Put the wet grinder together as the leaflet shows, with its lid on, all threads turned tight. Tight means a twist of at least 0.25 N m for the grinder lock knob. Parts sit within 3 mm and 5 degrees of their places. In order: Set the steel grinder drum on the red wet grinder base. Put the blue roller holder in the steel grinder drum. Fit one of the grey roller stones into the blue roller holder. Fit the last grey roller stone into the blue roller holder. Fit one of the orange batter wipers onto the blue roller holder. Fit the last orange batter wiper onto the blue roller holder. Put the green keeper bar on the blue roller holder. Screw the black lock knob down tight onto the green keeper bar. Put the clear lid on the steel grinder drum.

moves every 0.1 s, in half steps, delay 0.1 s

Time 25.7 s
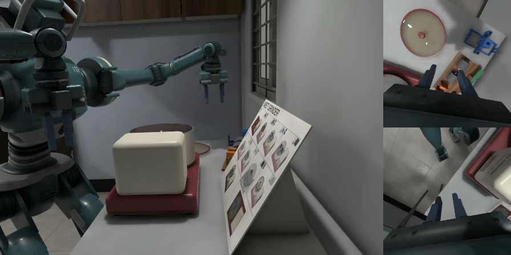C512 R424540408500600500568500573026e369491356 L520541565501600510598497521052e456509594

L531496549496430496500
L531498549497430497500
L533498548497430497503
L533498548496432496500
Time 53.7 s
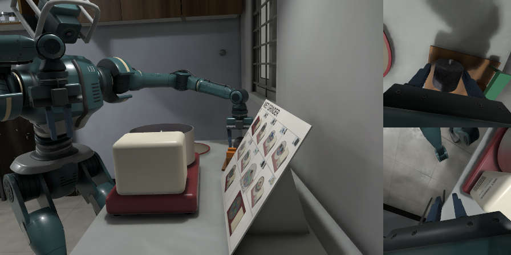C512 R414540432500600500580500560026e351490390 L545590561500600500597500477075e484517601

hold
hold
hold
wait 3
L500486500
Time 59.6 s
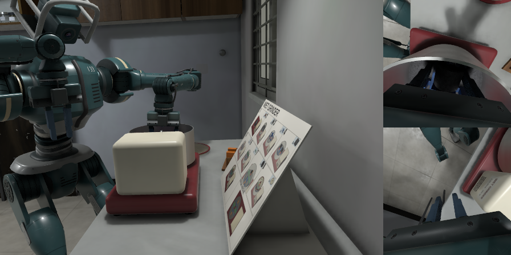C512 R414540432500600500580500560026e351490390 L469572506494600499600506496072e496516578

L503502503501498501500
hold
L501502501
hold
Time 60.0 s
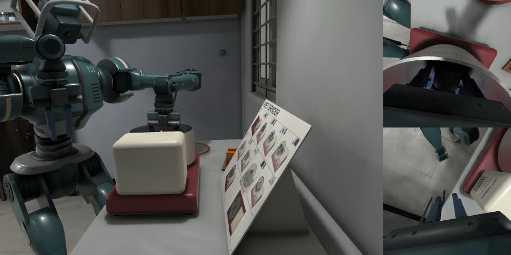C512 R414540432500600500580500560026e351490390 L469572506494600500600506496072e496516578

L501494501
L501482501
L500456500
L500426500
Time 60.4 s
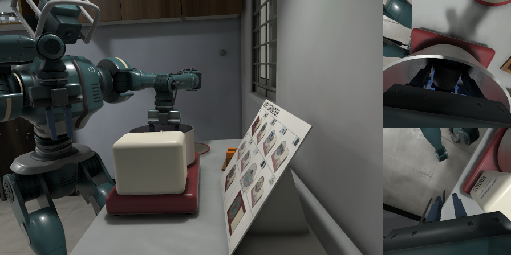C512 R414540432500600500580500560026e351490390 L470569506494600500600506497072e496516578

L500402500
L503394500500498500500e501452496
L523402501500486500493e497454503
L553422504501466499500
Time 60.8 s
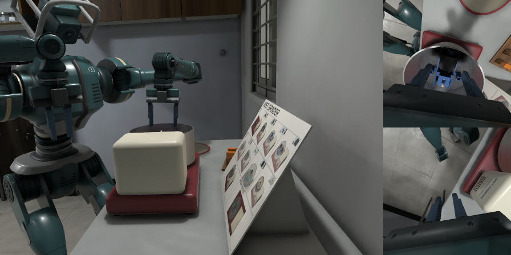C512 R414540432500600500580500560026e351490390 L470549506494600499600506498072e496508577

L580450507503446500490
L597476506503436500500
L602490505503432497493
L604496507504432496500
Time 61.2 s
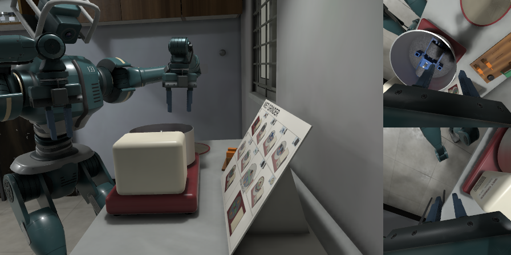C512 R414540432500600500580500560026e351490390 L487540507495600499593506537054e495504580

L602498508503430497492
L602498508503430497500
L604498507501432496493
L604500507501432496500e506494481
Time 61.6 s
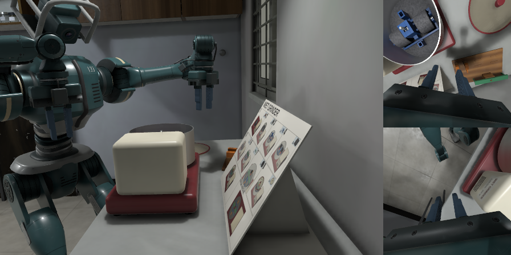C512 R414540432500600500580500560026e351490390 L509539509497600499563503577039e495504581

L594520506503438497496e506498481
L577554504503450497500e504510490
L548586503501468496500
L521604500500486497500
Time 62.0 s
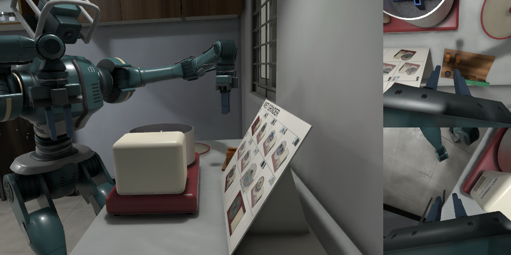C512 R414540432500600500580500560026e351490390 L527546510499600500527500596032e496504577

L504608498
L500604500
L500586500
L499558499
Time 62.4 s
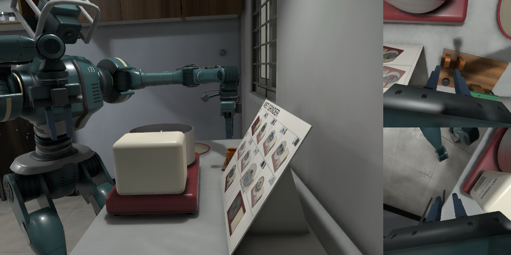C512 R414540432500600500580500560026e351490390 L528568510500600500524500597032e496512578

L500530497
L500512500
L500504500
L500502500
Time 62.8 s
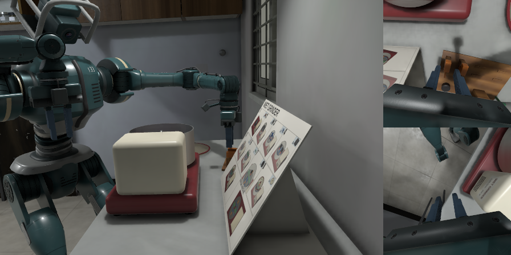C512 R414540432500600500580500560026e351490390 L528574510500600500524500597032e496515578

hold
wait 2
L501510501
L503520500500498500500e502498494
L506534500
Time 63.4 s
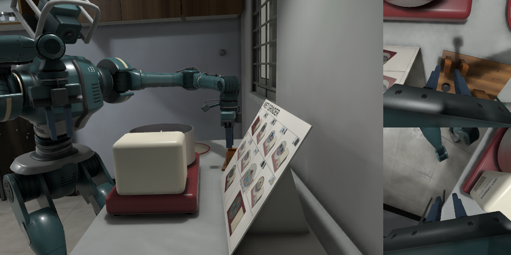C512 R414540432500600500580500560026e351490390 L528575510500600500524500597032e496515578

L504540498
L501540501
L500528500
L500514500
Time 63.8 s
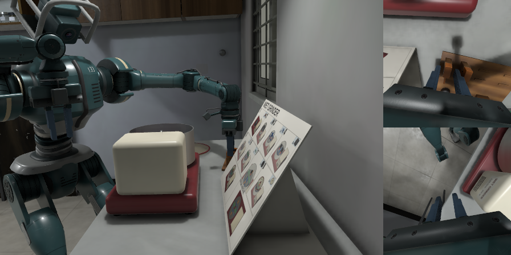C512 R414540432500600500580500560026e351490390 L529582510500600500524500597032e496517577

hold
hold
L500500500500500500468
hold
